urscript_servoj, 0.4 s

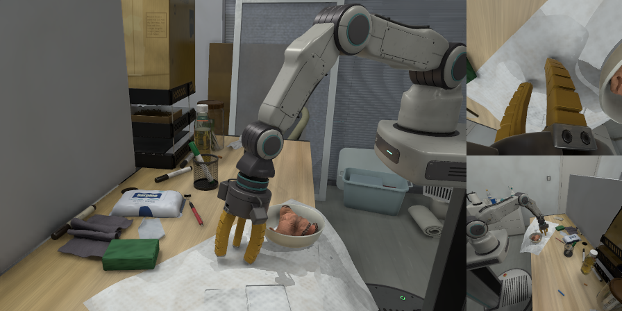R joints -34 72 76 19 92, 521 310 11, 18 12 -98, -83 -52 -22, 46. Torso joints 538. Camera 462 888 425, 11 -94 -32, -99 -12 2
servoj([-0.5897, 1.2601, 1.3227, 0.3371, 1.6010])
rq_move(138)
set_torso([0.538])

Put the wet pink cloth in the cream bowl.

servoj([-0.6090, 1.3012, 1.2238, 0.3880, 1.5611])
rq_move(141)
